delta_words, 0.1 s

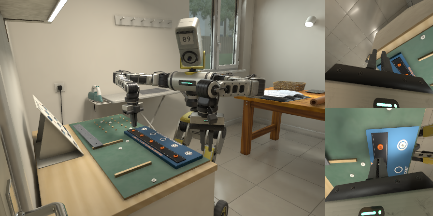R -173 362 1070, 0 100 0, 71 0 70, 4. L 145 314 646, 0 100 0, -96 0 26, 14. Base. Camera 1245, -1 25 97, 100 4 0

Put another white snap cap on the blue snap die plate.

R right 48 up 1 near 29 tipaway 0 close 4 L right 0 B500500500
